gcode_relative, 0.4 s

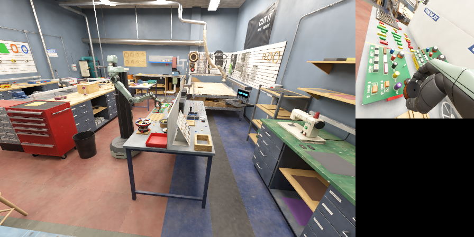R 8 650 968, 0 4 -100, -70 71 3, 47, tips 19 23 149, 31 88 150, 8 90 150, -14 52 68. Base. Camera 2309 1097 1710, -92 -4 -38, -5 100 3

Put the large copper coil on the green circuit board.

G91 G1 X-104.6 Y37.9 Z-8.4 A-1.1 B0.3 C9.8 S32.3
